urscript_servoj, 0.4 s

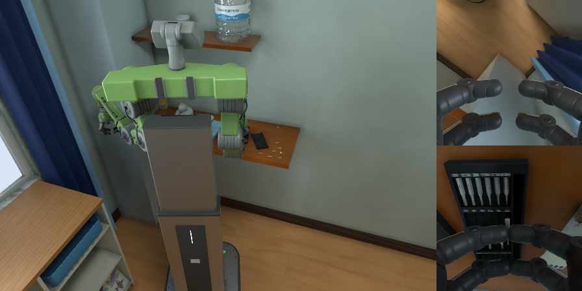R joints 6 -19 45 82 146 106 57, 516 -244 947, 34 -5 -94, 11 99 -1, 0, tips 18 -8 130, 18 6 131, -18 6 130, -18 -6 130. L joints 45 -16 75 59 105 165 -10, 368 485 1069, 1 0 -100, -34 94 0, 14, tips 18 15 131, 18 -14 130, -18 -14 130, -18 15 130. Torso joints 837. Base. Camera -1094 -211 2093, 79 5 -61, 3 -100 -4
servoj([0.1017, -0.3369, 0.7811, 1.4271, 2.5454, 1.8423, 0.9914]) # right
rq_move(255) # right
set_thumb([0.018, -0.008, 0.130]) # right
set_index([0.018, 0.006, 0.131]) # right
set_middle([-0.018, 0.006, 0.130]) # right
set_ring([-0.018, -0.006, 0.130]) # right
servoj([0.7888, -0.2707, 1.3109, 1.0307, 1.8349, 2.8801, -0.1829]) # left
rq_move(227) # left
set_thumb([0.018, 0.015, 0.131]) # left
set_index([0.018, -0.014, 0.130]) # left
set_middle([-0.018, -0.014, 0.130]) # left
set_ring([-0.018, 0.015, 0.130]) # left
set_torso([0.837])
set_base([0.000, 0.000, 0.0000])

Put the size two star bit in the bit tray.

servoj([0.1032, -0.3362, 0.7735, 1.4275, 2.5563, 1.8301, 1.0003]) # right
set_thumb([0.018, -0.003, 0.128]) # right
set_index([0.018, -0.002, 0.126]) # right
set_middle([-0.018, -0.001, 0.126]) # right
set_ring([-0.018, 0.000, 0.126]) # right
set_thumb([0.018, 0.016, 0.130]) # left
set_index([0.018, -0.015, 0.130]) # left
set_middle([-0.018, -0.015, 0.130]) # left
